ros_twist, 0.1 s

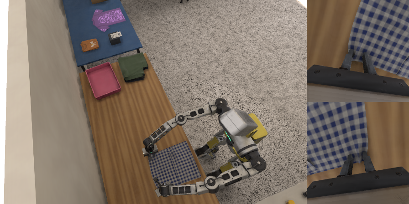R 621 -140 795, 1 18 -98, 100 -3 0, 28. L 627 109 796, 4 -24 -97, -99 -15 -1, 28. Base. Camera 682 345 2393, -13 -51 -85, -94 33 -5

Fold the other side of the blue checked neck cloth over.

right_twist: {linear: {x: -0.018, y: -0.008, z: 0.000}, angular: {x: -0.02, y: -0.05, z: -0.01}}
right_gripper: {position: 0.022}
left_twist: {linear: {x: -0.009, y: 0.000, z: -0.010}, angular: {x: 0.00, y: 0.00, z: 0.00}}
left_gripper: {position: 0.022}
cmd_vel: {linear: {x: 0.000, y: 0.000}, angular: {z: 0.00}}
